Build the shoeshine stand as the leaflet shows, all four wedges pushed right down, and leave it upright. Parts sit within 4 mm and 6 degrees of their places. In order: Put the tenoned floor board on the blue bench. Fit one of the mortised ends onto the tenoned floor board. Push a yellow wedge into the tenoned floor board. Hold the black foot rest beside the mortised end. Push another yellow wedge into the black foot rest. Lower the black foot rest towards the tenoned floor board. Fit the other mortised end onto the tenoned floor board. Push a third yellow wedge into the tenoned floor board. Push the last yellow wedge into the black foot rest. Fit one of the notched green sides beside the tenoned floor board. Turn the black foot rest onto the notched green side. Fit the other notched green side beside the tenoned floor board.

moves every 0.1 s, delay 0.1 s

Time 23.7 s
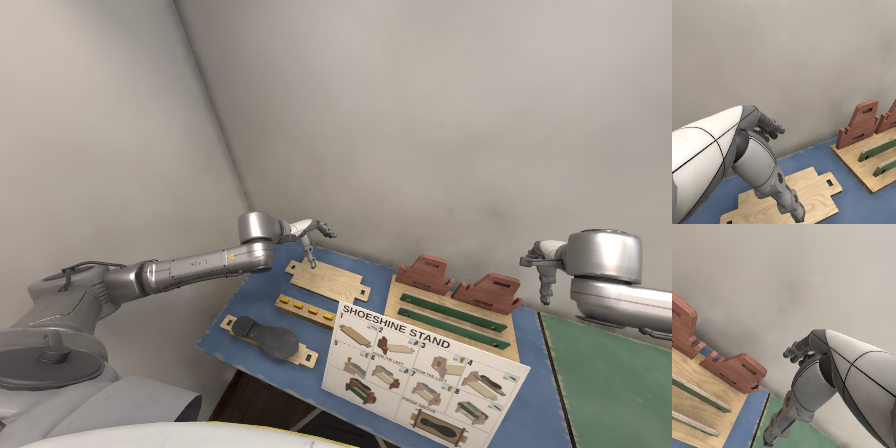C545 R630623325524596489540500591104t509490633i525612635m507613635r489613631e658539243 L494638361549586486460508409104t509510633i525388635m506387635r489387631e381600299

hold
hold
hold
hold
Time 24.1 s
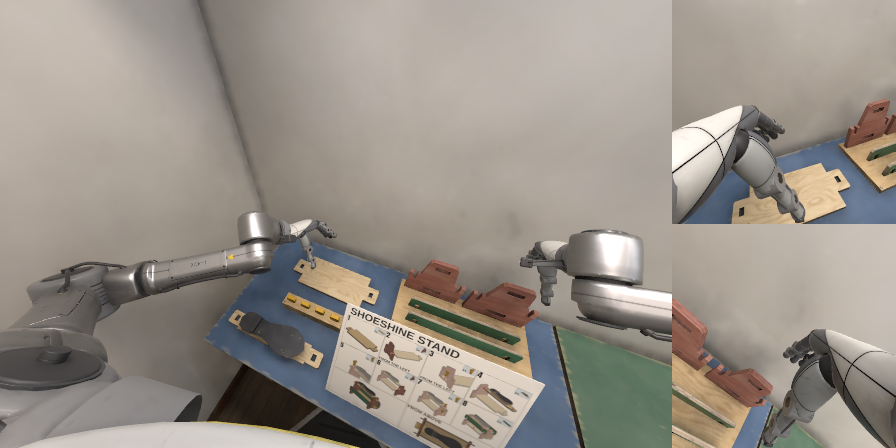C545 R630622325524596489541500591104t509490633i525612635m507613635r489613631e658539241 L494638361549586487460508409104t509510633i525388635m507387635r489387631e381600301

hold
hold
hold
hold
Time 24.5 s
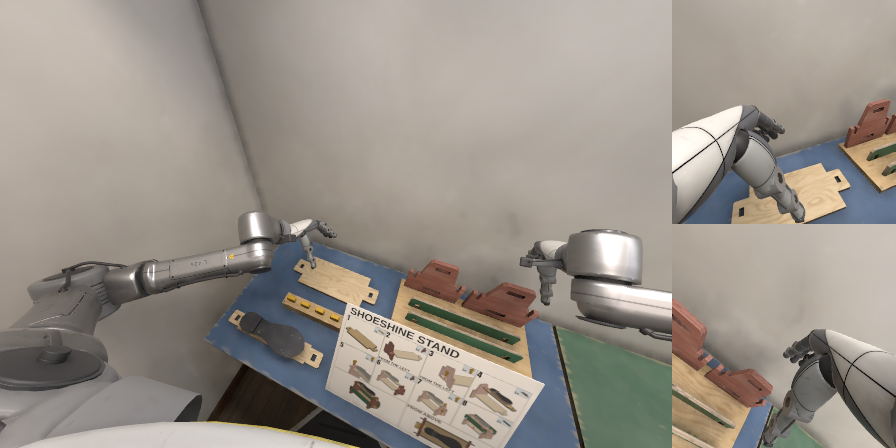C545 R630622325524596489540500591104t509490633i525612635m507613635r489613631e658539241 L495638361549586487460508409104t509510633i525388635m507387635r489387631e382600301

hold
hold
Li499500500m500505500r500501500
Li496500500m499530495r499519501
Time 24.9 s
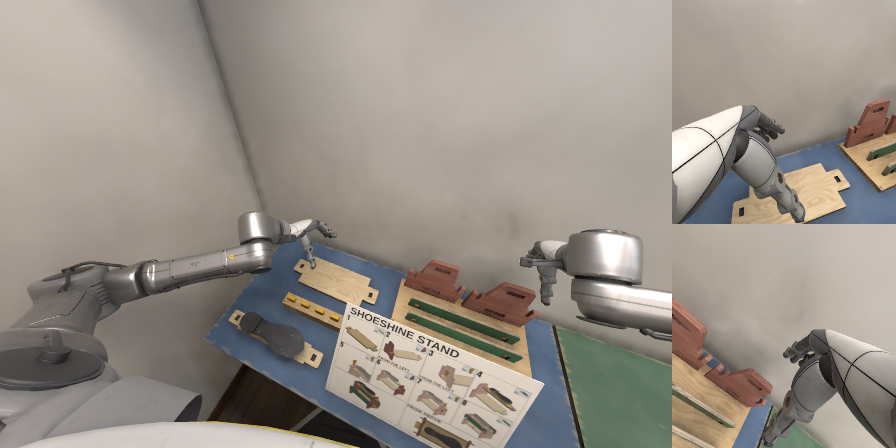C545 R630622325524597489541500591104t509490633i525612635m507613635r489613631e658539241 L494638361549586487460508409104t509510633i525388635m507387635r489387631e381600301

Li494500500m499557473r499551488
Li493500500m500555455r500566456
Lm501532453r501547447
Lm501510472r502518459
